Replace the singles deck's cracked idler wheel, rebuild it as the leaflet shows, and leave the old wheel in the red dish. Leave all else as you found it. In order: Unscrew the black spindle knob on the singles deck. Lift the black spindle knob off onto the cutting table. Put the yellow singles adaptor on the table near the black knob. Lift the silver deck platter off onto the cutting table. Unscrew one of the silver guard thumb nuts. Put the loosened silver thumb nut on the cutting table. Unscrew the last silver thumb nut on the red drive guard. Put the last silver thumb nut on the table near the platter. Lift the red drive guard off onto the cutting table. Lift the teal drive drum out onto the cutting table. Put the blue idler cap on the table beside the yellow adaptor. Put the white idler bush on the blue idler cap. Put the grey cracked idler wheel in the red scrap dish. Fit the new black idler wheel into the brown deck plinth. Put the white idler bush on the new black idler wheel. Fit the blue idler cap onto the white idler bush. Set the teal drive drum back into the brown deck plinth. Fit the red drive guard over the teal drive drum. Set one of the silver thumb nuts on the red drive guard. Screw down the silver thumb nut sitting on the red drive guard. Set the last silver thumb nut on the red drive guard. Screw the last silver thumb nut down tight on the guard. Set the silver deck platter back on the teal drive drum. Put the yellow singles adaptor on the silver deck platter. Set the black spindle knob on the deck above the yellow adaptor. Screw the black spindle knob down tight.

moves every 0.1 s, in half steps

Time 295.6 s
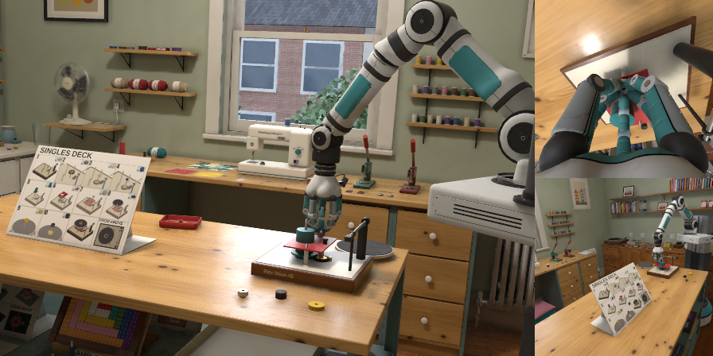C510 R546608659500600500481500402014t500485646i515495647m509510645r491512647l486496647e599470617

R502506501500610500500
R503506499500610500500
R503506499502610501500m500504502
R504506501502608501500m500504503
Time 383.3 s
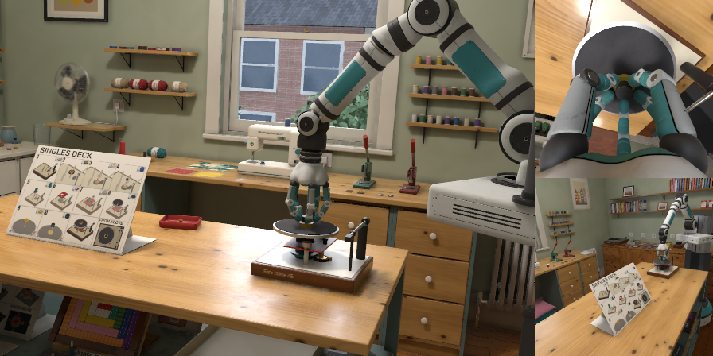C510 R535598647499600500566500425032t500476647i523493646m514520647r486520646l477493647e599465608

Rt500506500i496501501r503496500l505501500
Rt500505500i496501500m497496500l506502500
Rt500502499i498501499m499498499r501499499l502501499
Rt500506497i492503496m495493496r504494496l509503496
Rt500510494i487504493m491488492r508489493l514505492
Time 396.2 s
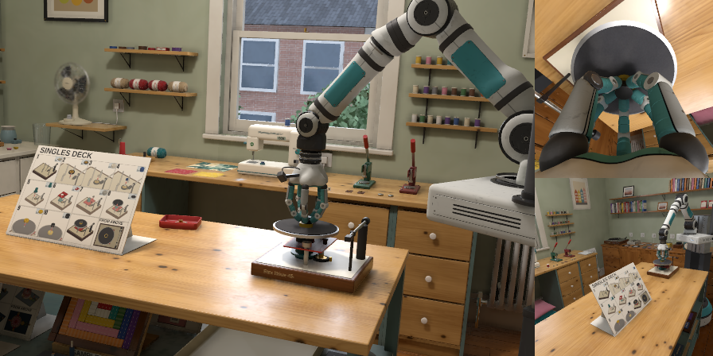C510 R535599647500600500534500594023t500481646i519494646m511516646r488516646l482494646e598466608

R503496499500606500500
R503496499500608500500
R503496499500608500500
R503496499499606502500
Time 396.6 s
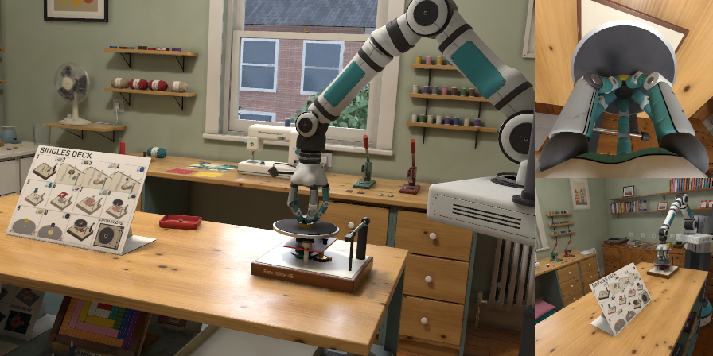C510 R535599647501600500591499541023t500481646i519494646m511516646r488516646l482494646e598466608

R503496499502606501500
R503496499500600500500
R503496499500564500500
hold
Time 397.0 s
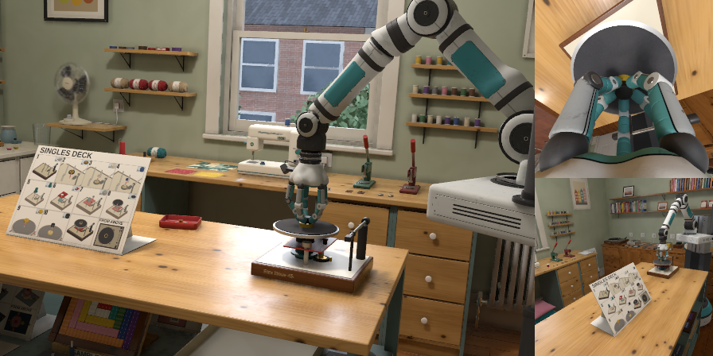C510 R535599647500600500597500477023t500481646i519494646m511516646r488516646l482494646e598466608

hold
hold
Ri484506490m491487490l516503491
hold
R503494499
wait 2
Rt500508496i488505494m493490494r507491494l512502494
Rt500503499i496502498m498496498r503497498l504501498
Rt500499500i501500500m500501500r500501500l499500500
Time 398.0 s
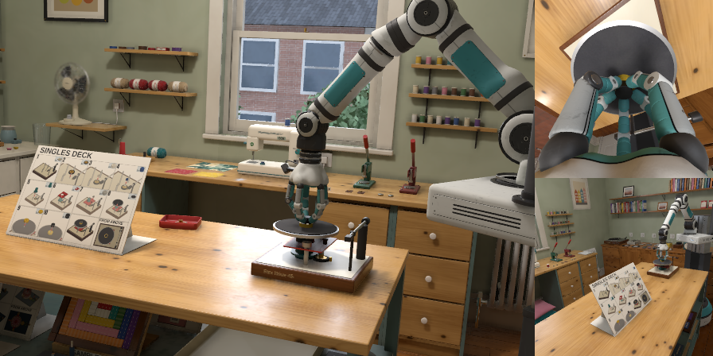C510 R535599647500600500597500476024t500481647i519494647m512516646r488516646l481494647e598466608

hold
Rm500501500r499500500
Rt500499499i500500499m500500499r499500499l500500499
Rt500497499i502499499m502502499r498502499l498499499
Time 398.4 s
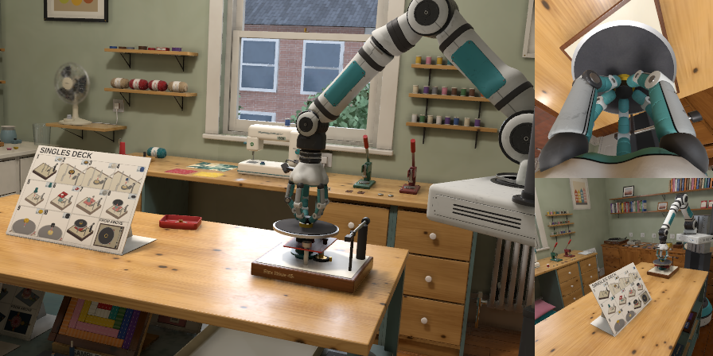C510 R535598647500600500597500476027t500479646i521493646m512518646r487518646l480494647e598466608

hold
Rl498499500
Rt500499501i501500501m501500501r500501501
R503498499500494500500i501500501m500500501
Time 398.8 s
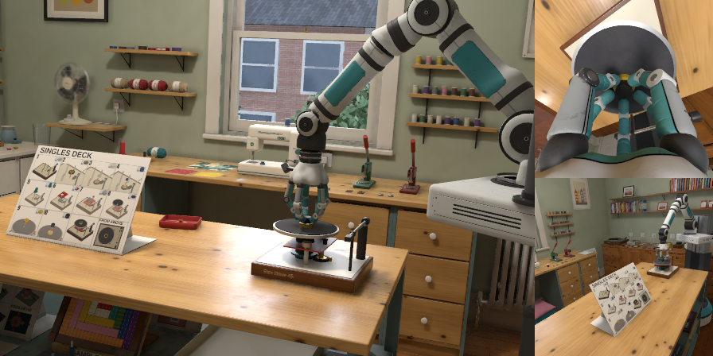C510 R535598647500600500597500476032t500476646i522492646m514519646r486519646l478493646e598466608

R503498499500458500500m500500501r500500501
R503498499500418500500l499500500
R504498501500400500500
R504498501499396502500
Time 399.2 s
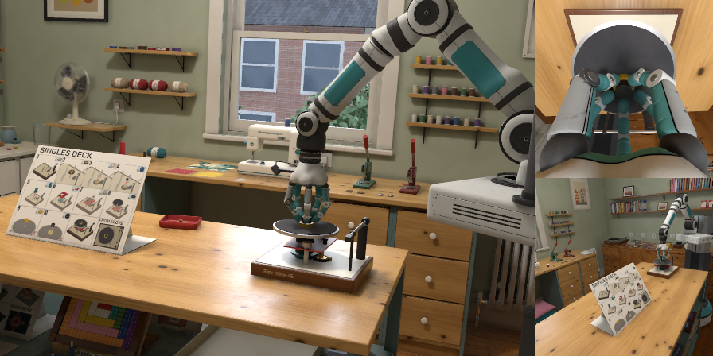C510 R535598647501600500594500534033t500476647i523492647m514520646r486520647l477493646e598466608

R503498499499396502500
R503498499500396500500
R503498499500396500500
R503498499500396500500
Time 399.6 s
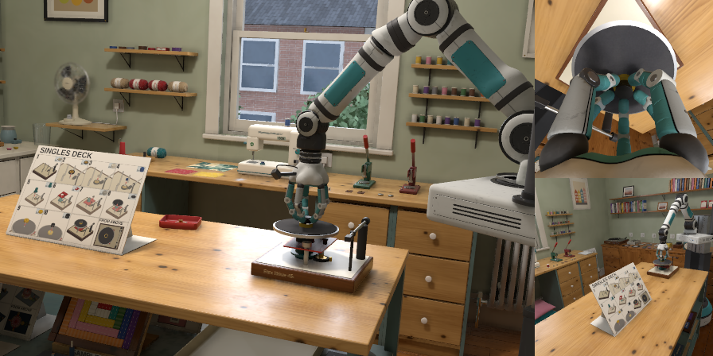C510 R535598647500600500543500590033t500476647i523492647m514520646r486520647l477493646e598466608

R503498499500396500500
R503498499500396500500
R503498499500396500500
R503498499500396500500
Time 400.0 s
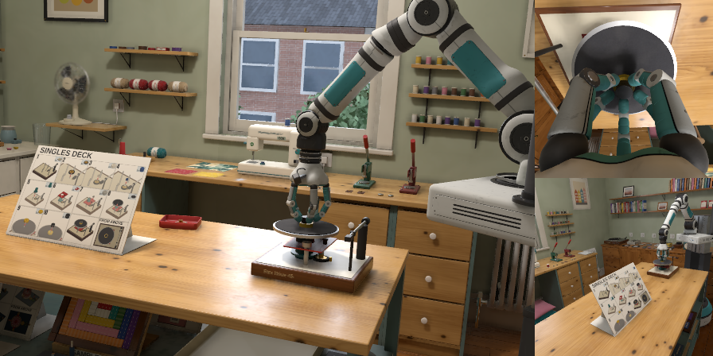C510 R535598647500600500468500595033t500476647i523492647m514520646r486520647l477493646e598466608

R503496499500396500500
R503496499500396500500
R504498501500396500500
R504498501500396500500
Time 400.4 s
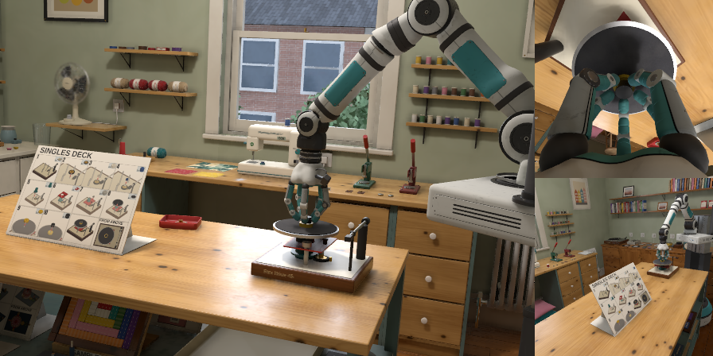C510 R535598647500600501411500545033t500476647i523492647m514520646r486520647l477493646e598465608

R503498499500396500500
R503498499500396500500
R503498499500396500500
R503498499500396500500
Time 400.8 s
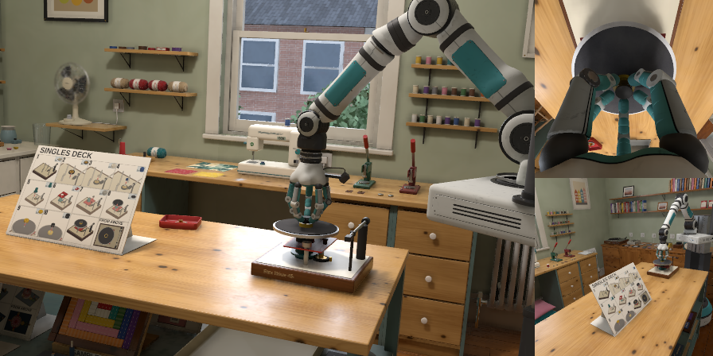C510 R535598647500600500405500470033t500476647i523492647m514520646r486520647l477493646e599465608

R503498499500396500500
R503498499500396500500
R502498501500396500500
R502498501500396500500
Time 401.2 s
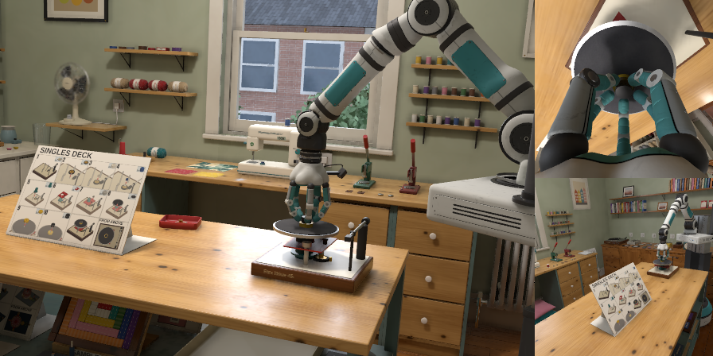C510 R535598647500600500453500412033t500476647i523492647m514520646r486520647l477493646e599465608

R503498499500398500500
R503498499500430500500
R503498499500472500500
R503498499500494500500
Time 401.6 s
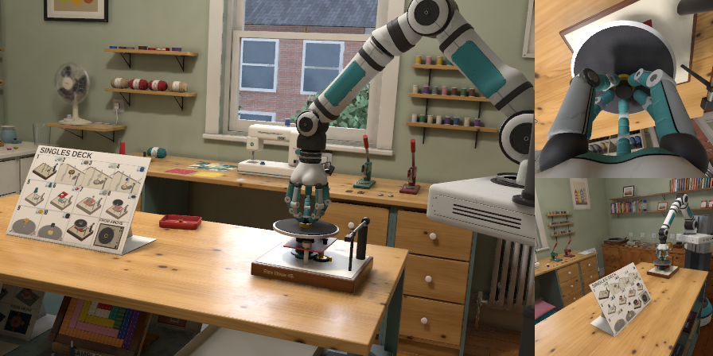C510 R535598647500600500492500400033t500476647i523492647m514520646r486520647l477493646e598466608

hold
Rt500502500i499501500r501499500
Rt500505500i496502500m498497500r503496500l504501500
Rt500506500i495502500m497496500
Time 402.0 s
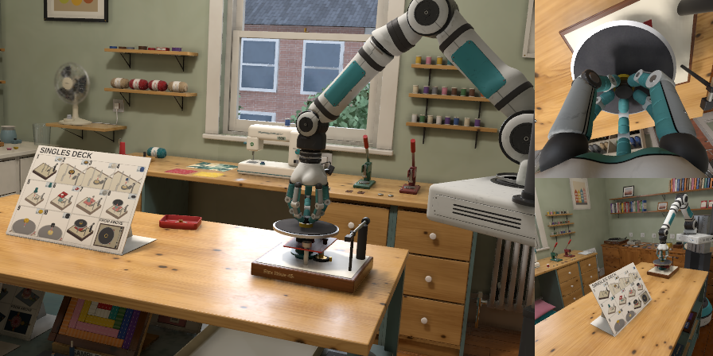C510 R535598647500600500493500400030t500478647i522493647m514519647r486519647l477493646e598466608

Rt500505500i495501500m497496500r503496500l504501500
Rt500500499i496501500m497496500r501499500l504501500
Rt500505497i493502497m497495497r504494497l505501498
Rt500511494i486504492m492489492r509487492l512504493
Rt500517492i479507487m488483488r513482487l519506488
R503498499500502500500t500516492i480507487m488484488r513482487l519506488
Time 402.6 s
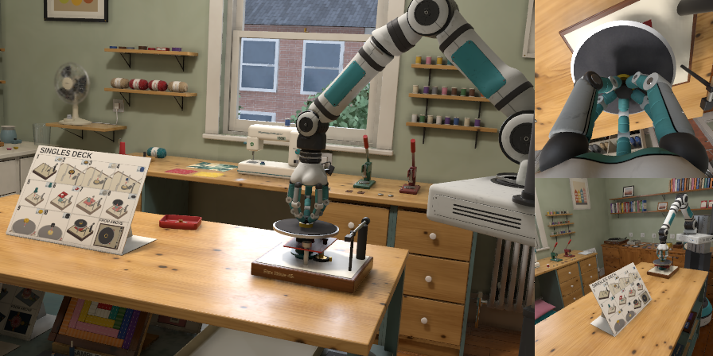C510 R535598647500600500492500400023t500481646i518494647m511516646r488516647l481494646e598466608

R503498499500532500500
R503498499500570500500
R503496499500590500500
R503496499500596500500
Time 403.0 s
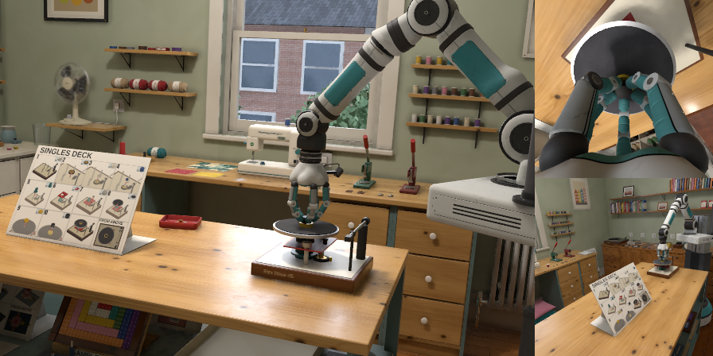C510 R535598647500600500452500412022t500481646i518494646m511515646r489516646l482494646e598466608

R503496499502596501500
R503496499502596501500
R503496499500596500500
R503496499499596502500
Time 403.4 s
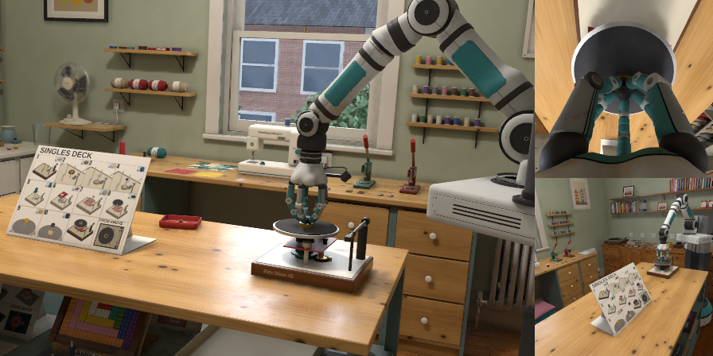C510 R535598647500600500406500465022t500481646i518494646m511515646r489516646l482494646e598465608

R503496499499596502500
R503496499500594500500
R503496499500586500500
R503496499500578500500
